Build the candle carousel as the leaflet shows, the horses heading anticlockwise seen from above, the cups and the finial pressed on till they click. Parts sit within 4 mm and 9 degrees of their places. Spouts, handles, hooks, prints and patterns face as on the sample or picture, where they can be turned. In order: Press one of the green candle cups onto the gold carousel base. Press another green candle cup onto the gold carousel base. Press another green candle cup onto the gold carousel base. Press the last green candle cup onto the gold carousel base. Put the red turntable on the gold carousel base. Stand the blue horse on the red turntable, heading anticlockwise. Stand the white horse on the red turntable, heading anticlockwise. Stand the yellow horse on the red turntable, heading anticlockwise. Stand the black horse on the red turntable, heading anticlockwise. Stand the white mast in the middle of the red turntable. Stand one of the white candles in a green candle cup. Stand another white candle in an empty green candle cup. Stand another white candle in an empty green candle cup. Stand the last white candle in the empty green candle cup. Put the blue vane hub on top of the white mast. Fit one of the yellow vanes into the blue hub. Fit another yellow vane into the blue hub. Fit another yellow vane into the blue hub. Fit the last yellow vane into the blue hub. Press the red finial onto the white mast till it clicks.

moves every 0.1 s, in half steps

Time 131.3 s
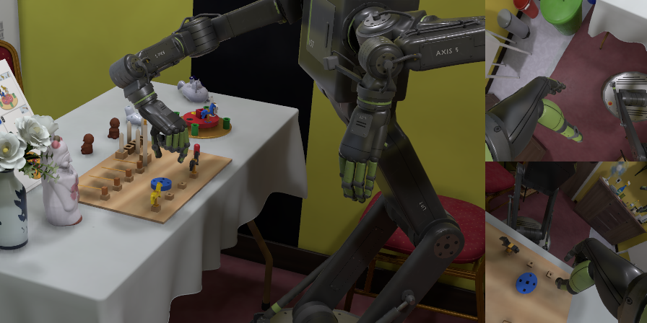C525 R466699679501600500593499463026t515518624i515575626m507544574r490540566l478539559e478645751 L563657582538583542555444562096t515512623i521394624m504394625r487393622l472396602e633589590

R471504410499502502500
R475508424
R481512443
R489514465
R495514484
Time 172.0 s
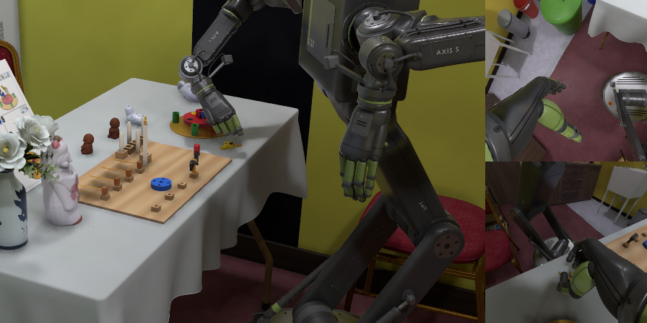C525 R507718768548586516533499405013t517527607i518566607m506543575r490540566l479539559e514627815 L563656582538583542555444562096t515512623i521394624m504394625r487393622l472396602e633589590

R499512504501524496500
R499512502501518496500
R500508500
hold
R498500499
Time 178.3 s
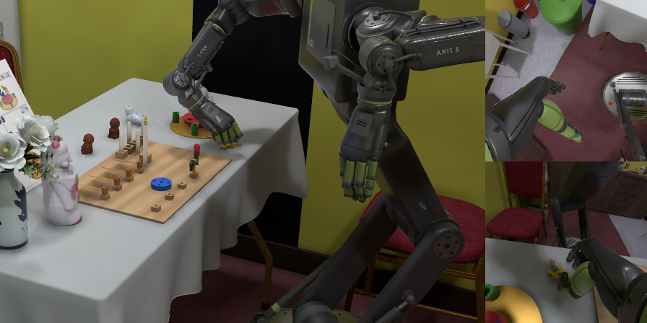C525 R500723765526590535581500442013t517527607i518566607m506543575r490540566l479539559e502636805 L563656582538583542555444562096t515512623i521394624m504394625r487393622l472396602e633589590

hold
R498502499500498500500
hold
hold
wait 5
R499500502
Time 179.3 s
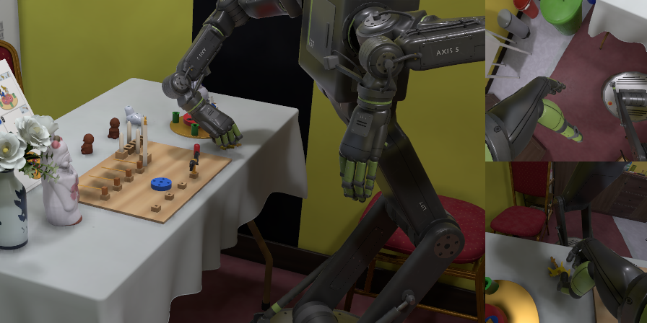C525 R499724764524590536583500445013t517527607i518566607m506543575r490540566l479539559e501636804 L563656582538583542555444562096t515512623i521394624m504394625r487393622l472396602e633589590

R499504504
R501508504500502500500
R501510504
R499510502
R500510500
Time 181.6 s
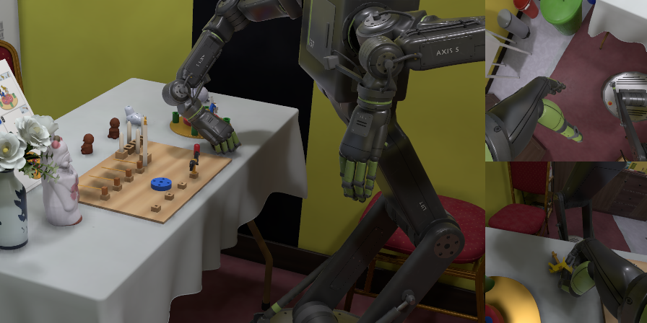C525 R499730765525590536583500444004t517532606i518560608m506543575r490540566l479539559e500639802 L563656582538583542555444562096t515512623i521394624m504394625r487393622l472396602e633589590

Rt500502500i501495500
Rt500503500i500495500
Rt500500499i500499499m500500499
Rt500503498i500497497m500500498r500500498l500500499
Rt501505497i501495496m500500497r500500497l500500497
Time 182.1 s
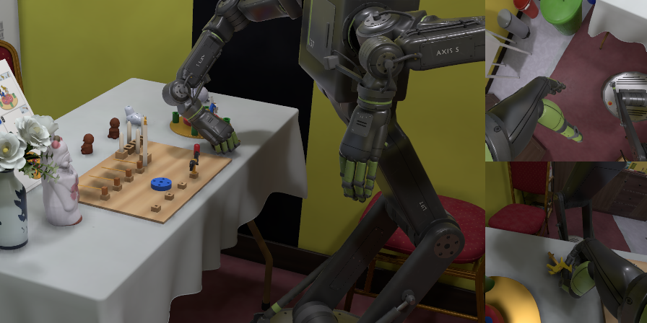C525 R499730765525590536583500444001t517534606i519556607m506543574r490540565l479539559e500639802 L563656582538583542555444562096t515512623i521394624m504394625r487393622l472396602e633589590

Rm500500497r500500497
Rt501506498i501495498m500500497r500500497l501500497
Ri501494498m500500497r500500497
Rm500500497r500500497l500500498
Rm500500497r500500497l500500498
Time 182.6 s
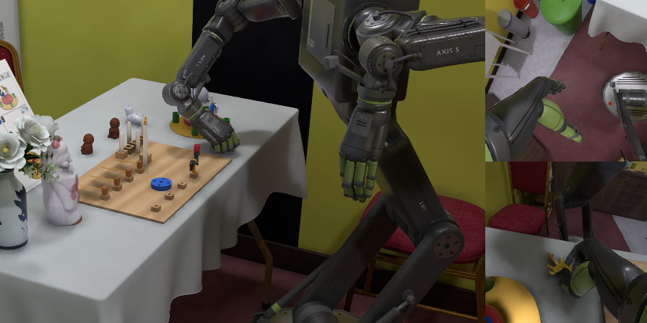C525 R499730765525590536583500444000t518535606i519555607m507544568r490540560l479539555e500639802 L563656582538583542555444562096t515512623i521394624m504394625r487393622l472396602e633589590

Rt501506497m500500497l500500498
hold
R500498500m500500497r500501498l500501498
R500496500
R499490502
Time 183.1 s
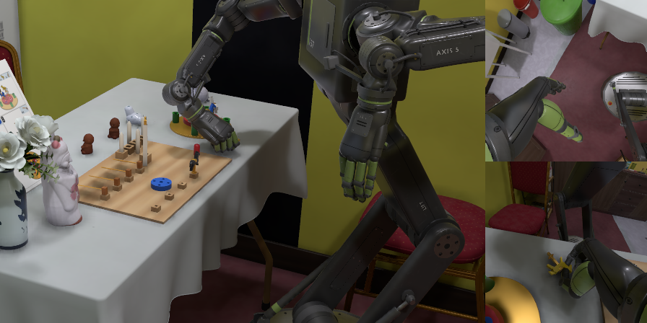C525 R499729765525590536583500444000t518535606i519555608m507544564r491541557l479540552e501639802 L563656582538583542555444562096t515512623i521394624m504394625r487393622l472396602e633589590

R499484502m500501498r499501499l500501499
R500478500
R500474500
R500466500r500502499l500501500
R500460500
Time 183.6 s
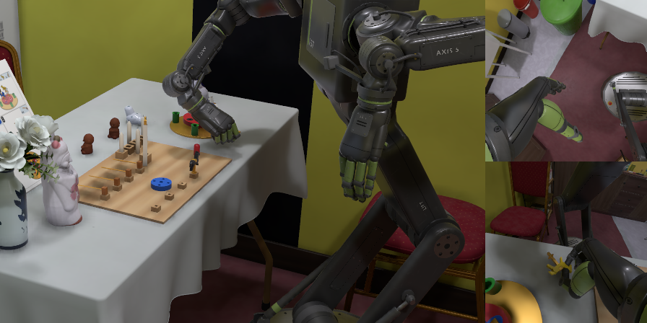C525 R499722765524590535583500444000t518535606i519555608m507545562r490542556l478542551e502636804 L563656582538583542555444562096t515512623i521394624m504394625r487393622l472396602e633589590

R497452497498500499500
R495448496497498501500
R487444489494496504500
R479442480492496510500
R472448471487492514500
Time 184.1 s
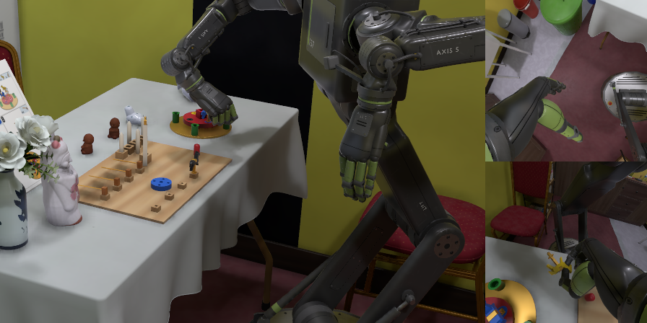C525 R496708762518593531584502446000t518535606i519555608m507545562r490543556l478542551e504630808 L563656582538583542555444562096t515512623i521394624m504394625r487393622l472396602e633589590

R465456465483488518500
R465466461481488519500
R465476461480488521500
R467484459478486522500
R470486458478486522500
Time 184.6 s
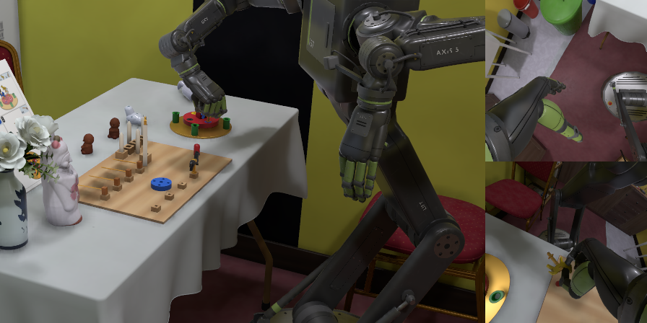C525 R486701750497599514589509456000t518535606i519555608m507545562r490543556l478542551e503627809 L563656582538583542555444562096t515512623i521394624m504394625r487393622l472396602e633589590

R472488457478486520500
R473490455478486520500
R476492454478488522500
R480492453478488522500
R484492452476486519500
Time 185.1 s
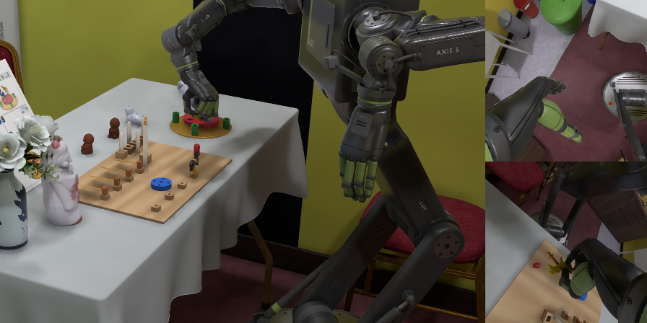C525 R479699737478597492592518464000t518535606i519555608m507545562r490543556l478542551e502627808 L563656582538583542555444562096t515512623i521394624m504394625r487393622l472396602e633589590

R488492449476486519500
R492494449476486519500
R495494447476486519500
R497494448476486519500e497502497
R498494449476486519500e495500496
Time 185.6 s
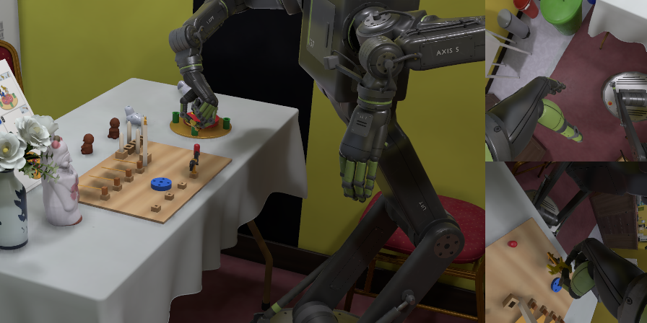C525 R477697722464587468592528471000t518535606i519555608m507545562r490543556l478542551e501629807 L563656582538583542555444562096t515512623i521394624m504394625r487393622l472396602e633589590

R501496448475488519500e498508495
R503498448475488517500
R501498448475486517500
R501500448475486517500
R499502447475486517500
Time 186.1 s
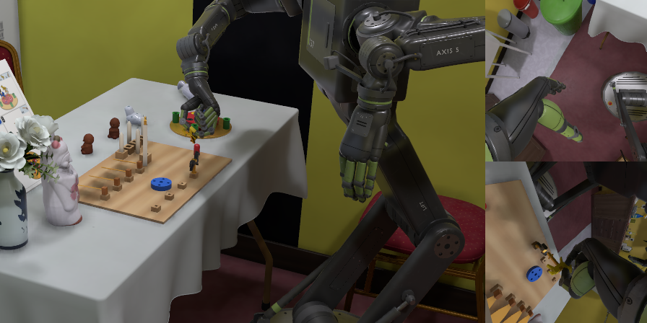C525 R477696706456571444590536475000t518535606i519555608m507545562r490543556l478542551e500632805 L563656582538583542555444562096t515512623i521394624m504394625r487393622l472396602e633589590

R497506448475486517500
R493508447475486519500
R490510448475488519500
R488514447475488517500
R484518448476486515500
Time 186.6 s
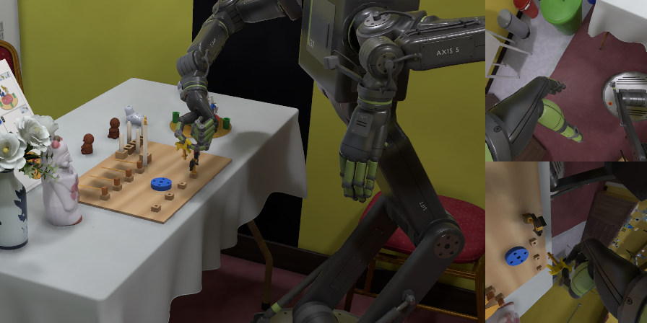C525 R475698691455548425586545476000t518535606i519555608m507545562r490543556l478542551e498640799 L563656582538583542555444562096t515512623i521394624m504394625r487393622l472396602e633589590

R479524442477486513500
R474530439479490512500
R476536445484492509500
R482536460489494507500
R489530477
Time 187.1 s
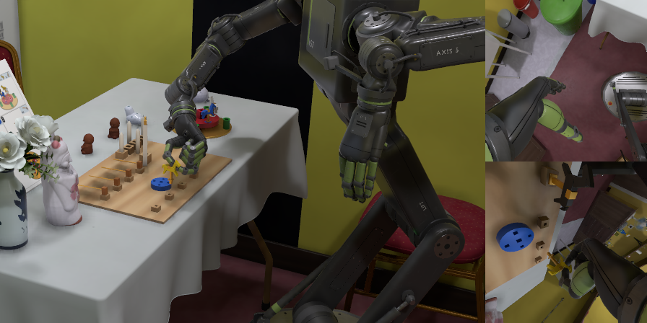C525 R469706676458532415584548476000t518535606i519555608m507545562r490543556l478542551e496653788 L563657582538583542555444562096t515512623i521394624m504394625r487393622l472396602e633589590

R495524490
R498514499
hold
hold
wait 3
R499496502
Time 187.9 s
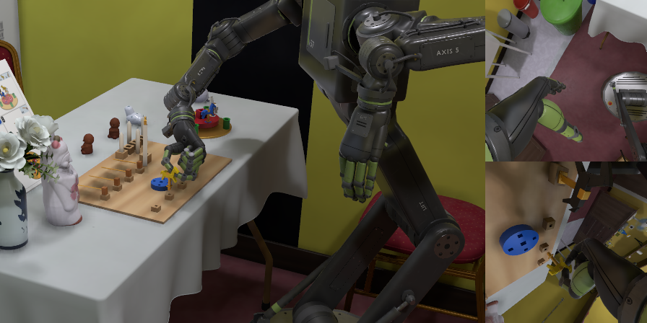C525 R469709676458532415584548476000t518535606i519555608m507545562r490543556l478542551e496655786 L563657582538583542555444562096t515512623i521394624m504394625r487393622l472396602e633589590

Rt500506498i501494496
hold
hold
hold
hold
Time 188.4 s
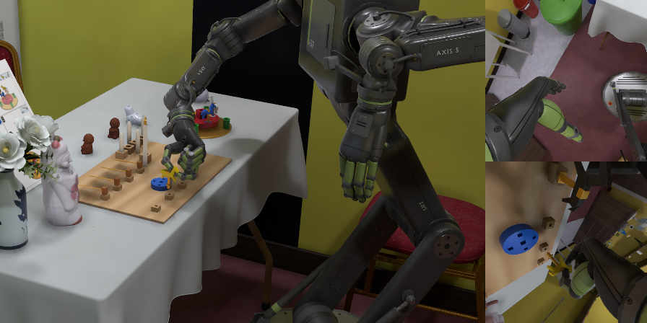C525 R469708676458532415584548476000t517535606i519555607m507545562r490543556l478542551e496655786 L563657582538583542555444562096t515512623i521394624m504394625r487393622l472396602e633589590

hold
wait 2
R501502503498498499500
R501504503494496498500
R501506503493494496500
R502506501493494496500
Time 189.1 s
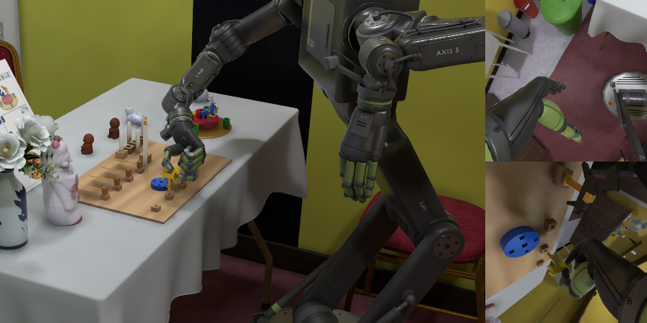C525 R469710676461530413586546477000t517535606i519555607m507545562r490543556l478542551e498657786 L563657582538583542555444562096t515512623i521394624m504394625r487393622l472396602e633589590

R502506501492494497500
R502504501492496497500
R499502502496498499500
hold
R499498502
hold
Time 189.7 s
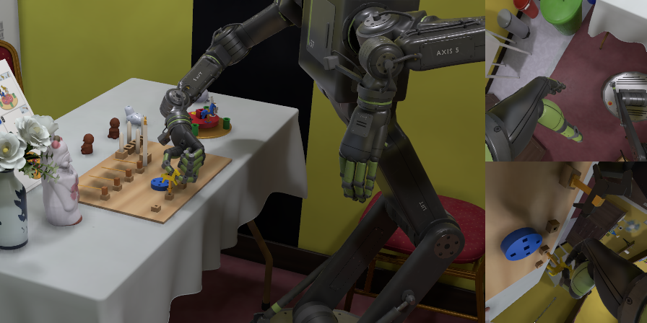C525 R469710676464527411587544478000t517535606i519555607m507545562r490543556l478542551e499659785 L563657582538583542555444562096t515512623i521394624m504394625r487393622l472396602e633589590

hold
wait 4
Rt502506498i501494497
R499500502
R499502502
R500504500
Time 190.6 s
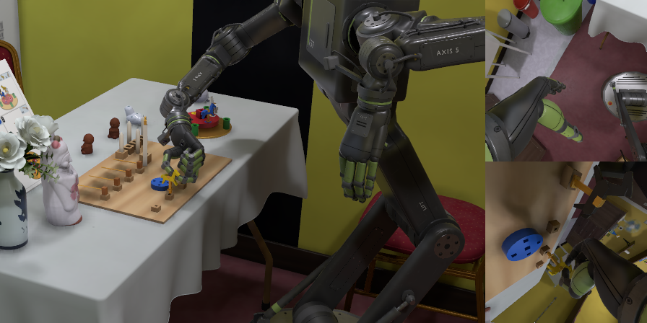C525 R469711676464527411587544478000t517535606i519555608m507545562r490543556l478542551e499659785 L563657582538583542555444562096t515512623i521394624m504394625r487393622l472396602e633589590

R500504500
R500506500
R499508502
R501508503
R501506503
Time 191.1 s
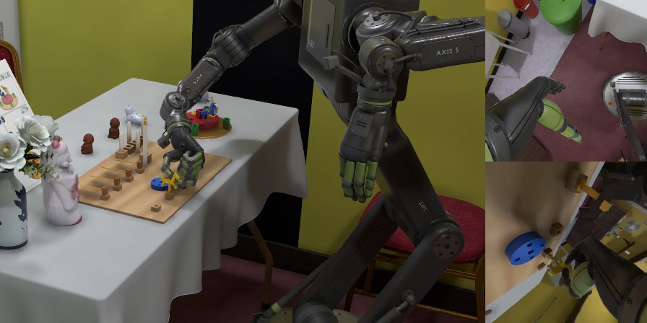C525 R469713676464527411587544478000t517535606i519554608m507545562r490543556l478542551e499660784 L563657582538583542555444562096t515512623i521394624m504394625r487393622l472396602e633589590

R500506500
R500504500
R499502502
R499500502501500498500
hold
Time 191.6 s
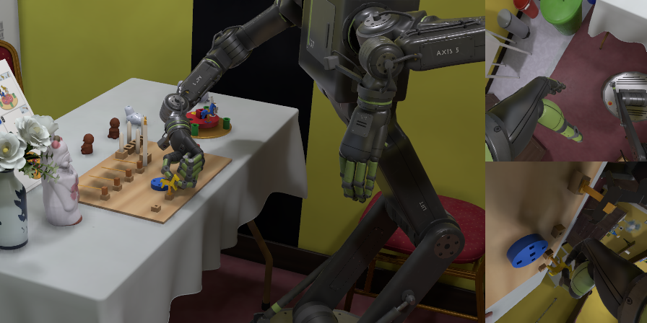C525 R469714676464527411587544478000t517535606i519554608m507545562r490543556l478542551e499661783 L563657582538583542555444562096t515512623i521394624m504394625r487393622l472396602e633589590

R499498502500500500500
hold
hold
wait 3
R502500501t501504498i501496498
Rt500501500i500499500
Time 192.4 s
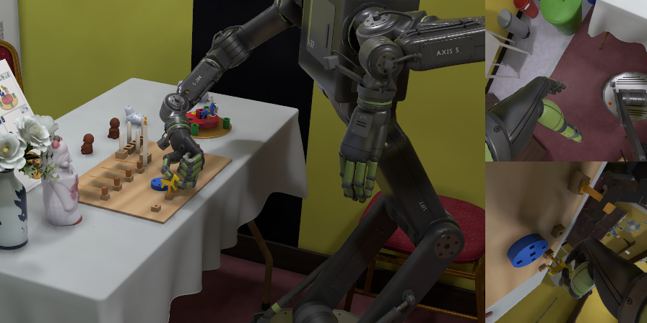C525 R469714676464527411587544478000t517535606i519554608m507545562r490543556l478542551e499661784 L563657582538583542555444562096t515512623i521394624m504394625r487393622l472396602e633589590

Rt500498500i500502500
Rt500496501i499504500
R499498502t501494501i499509500m500500501r500500501l500500501
Rt500490500i498513499m500499506r500498504l501498503
Rm500500507r500499503l501497504
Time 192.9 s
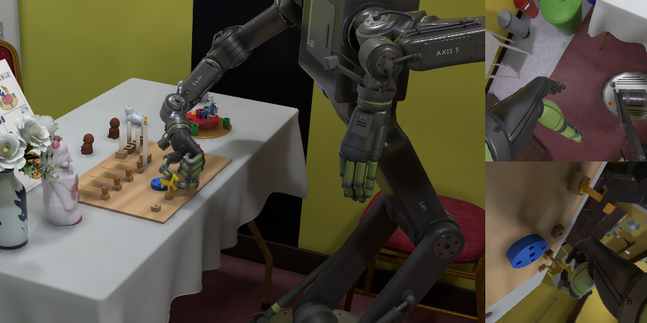C525 R469714676464527411587544478012t517528607i518564608m507544564r490542557l478542552e499661784 L563657582538583542555444562096t515512623i521394624m504394625r487393622l472396602e633589590

Rt500498499i500504500m500500506r500498506l500499504
Rm500500506l500500503
Rt500502500r500500504l500500503
R501498504t500501500i500499500r500500502
R504496508m500500501r500500502l500500502
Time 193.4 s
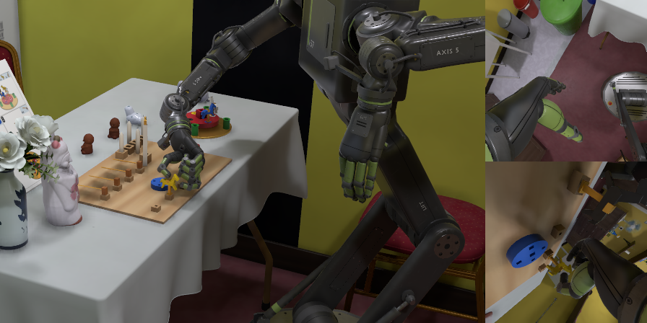C525 R469714676464527411587544478015t517526606i518568608m507544573r490541564l478540558e500660784 L563657582538583542555444562096t515512623i521394624m504394625r487393622l472396602e633589590

R506494513r500500502
R507488522l501500501
R509478529r500500501
R512466534l501499501
R512456534
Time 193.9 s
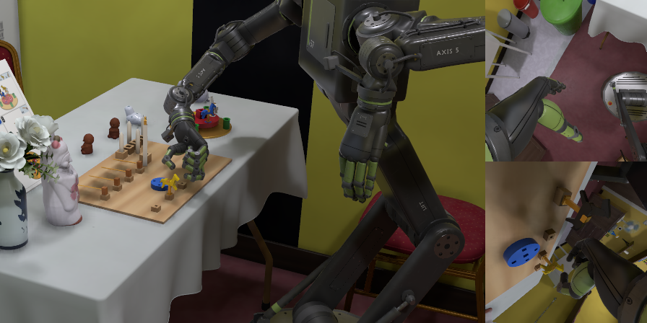C525 R472709682464527411587544478015t517526606i517567608m507544574r490540566l479540559e501657790 L563657582538583542555444562096t515512623i521394624m504394625r487393622l472396602e633589590

R510448527
R507452517
R504472508
hold
hold
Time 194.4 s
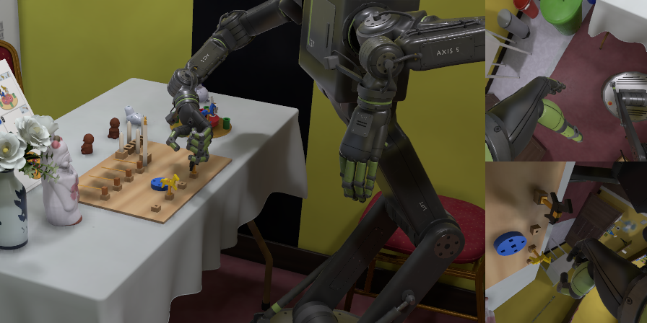C525 R473700686464528411587544478015t517526606i517567608m507544574r490540566l479539560e502651796 L563656582538583542555444562096t515512623i521394624m504394625r487393622l472396602e633589590

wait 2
Ri499501501
Rt501496506i499506508
Rt501485515i497518516
Rt501472517i498530515
R499498502t501471510i500529506
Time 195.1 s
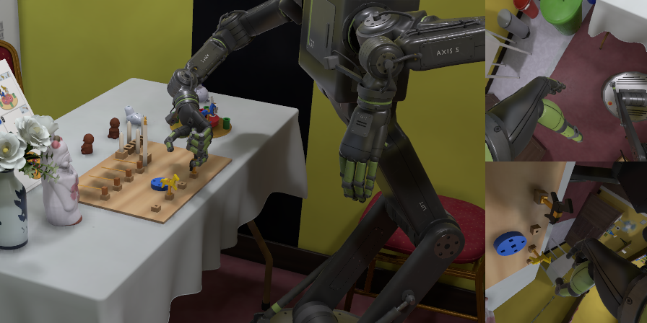C525 R473700685464527411587544478032t518516618i515582622m507544574r490540566l479539560e502651796 L563656582538583542555444562096t515512623i521394624m504394625r487393622l472396602e633589590

Rt498479502i501516499
Rt497490499i501506499
Rt497495499
hold
R499496502t500509501i500493502
R500488500501498498500t500516501i500488501
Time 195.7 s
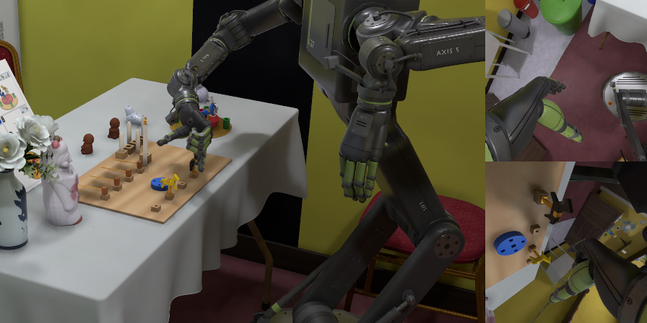C525 R473700686464527411587544478070t515489623i515604624m507544574r490540566l479539560e502651796 L563657582538583542555444562096t515512623i521394624m504394625r487393622l472396602e633589590

R499482497503496497500t500514501i500488501
R499480497508490494500t500511500i500492499
R499480497513486494500t500512500i500491499
R497482497515486493500t500513500i500490500
R498486495515486493500t500510500i500488500
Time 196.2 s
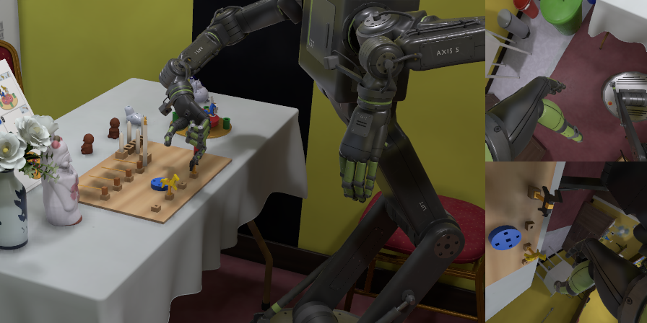C525 R473695685474537411591541490035t515513625i515583625m507544574r490540566l479539560e497648793 L563656582538583542555444562096t515512623i521394624m504394625r487393622l472396602e633589590

R498488495515484493500t500501500i500497500l500500499
R498488495517484493500i500499500l500500499
R497488497516484495500t500499500i500497500
R498490495516484495500t500506499i500492499m500500499r500500499l500500499
R498490493516486495500t500500499i500499500m500500501r499500500l500500501
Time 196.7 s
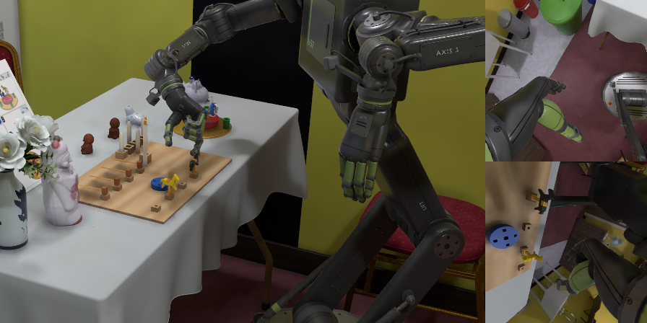C525 R473693683489551415593536510027t515517625i515575625m507544574r490540566l479539559e489645785 L563657582538583542555444562096t515512623i521394624m504394625r487393622l472396602e633589590

R498490493518486496500t500505499i500496499m499500500r500500499l501500500
R496492494518484498500t499500500i500501500m500500501r500500501l500500501
R496492492516484497500
R496492492518484498500
R494494492517484499500
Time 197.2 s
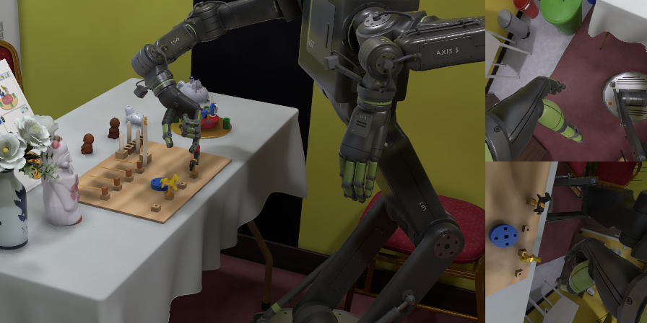C525 R473692681503565424591530529025t515519624i515574625m507544574r490540566l478539560e482641775 L563657582538583542555444562096t515512623i521394624m504394625r487393622l472396602e633589590

R494496492517484499500
R494498494517484499500
R492500493516486501500
R493502496518486502500
R494502498518484502500
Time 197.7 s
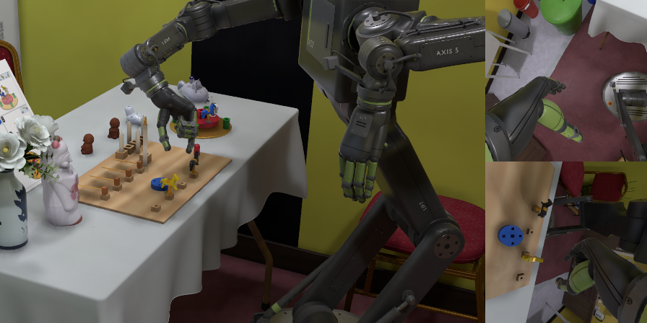C525 R471692680512575435586525544025t515519624i515574625m507544574r490540567l478539560e476638763 L563657582538583542555444562096t515512623i521394624m504394625r487393622l472396602e633589590

R492500497518484502500
R494502498518484504500
R494502498517484506500
R494504500517486506500
R494504500517486506500
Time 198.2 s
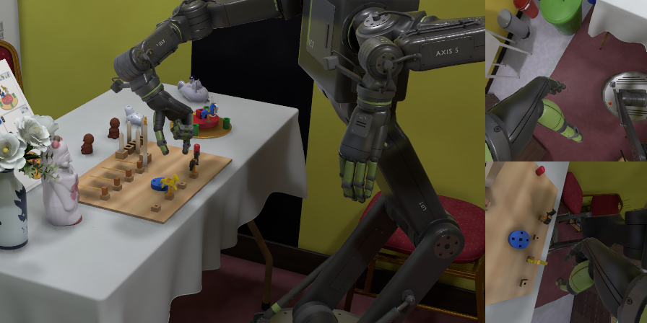C525 R469694679518586452577519561025t515519624i515574625m507544574r490540567l478539560e473634751 L563657582538583542555444562096t515512623i521394624m504394625r487393622l472396602e633589590

R496504499517484506500
R496504499515484505500
R498504499515484507500
R497506501516484508500
R497504501516484508500
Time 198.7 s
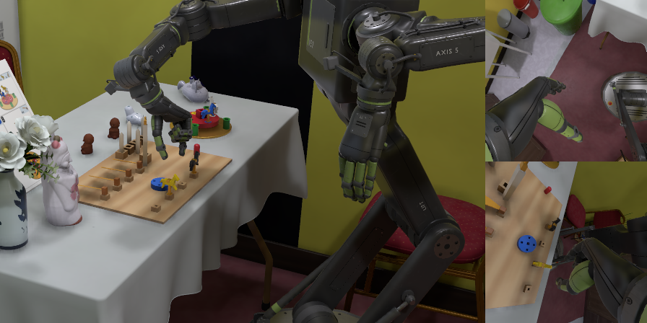C525 R468696679519593468565512575025t515519624i515574625m507544574r490540567l478539560e473632740 L563657582538583542555444562096t515512623i521394624m504394625r487393622l472396602e633589590

R498504499516486510500
R500506500515486511500
R500506500513484511500
R500504500513484511500
R500506500513484511500
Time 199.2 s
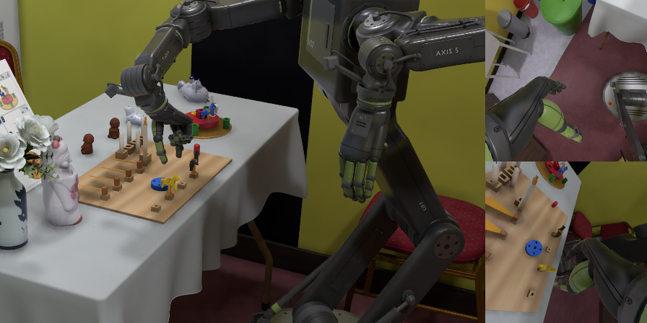C525 R468698679513598484553507585025t515519624i515574625m507544574r490540567l478539560e473630732 L563657582538583542555444562096t515512623i521394624m504394625r487393622l472396602e633589590

R500506500513484511500e502482463
R500508500513486511500
R502508501513486513500e505486468
R504512501511486512500
R502514501508488509500
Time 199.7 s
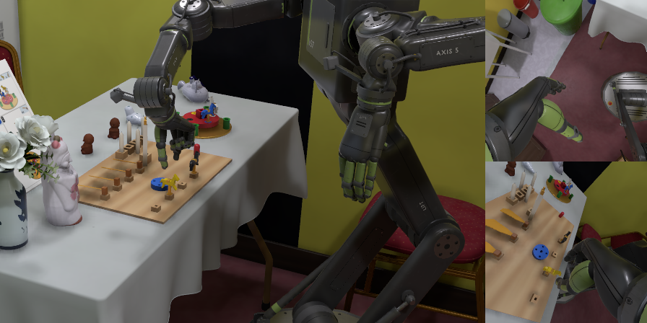C525 R467701679504600496540502592025t515519624i515574625m507544574r490540567l478539560e474627724 L563657582538583542555444562096t515512623i521394624m504394625r487393622l472396602e633589590

R502514501506492506500
R502508501
R501502503
hold
hold
hold
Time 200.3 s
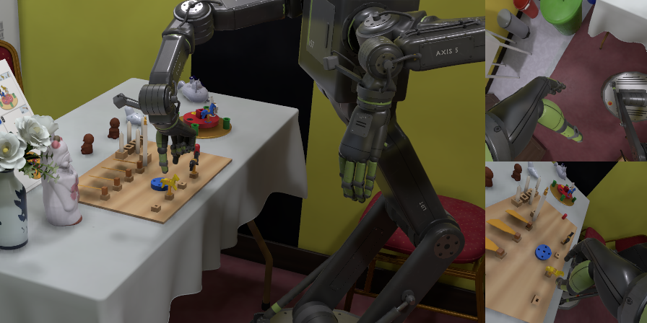C525 R467703679501600499537500593025t515519624i515574625m507544574r490540567l478539560e475628722 L563657582538583542555444562096t515512623i521394624m504394625r487393622l472396602e633589590

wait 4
R503498503
hold
R502498501
hold
R501500503t500504500i499496500
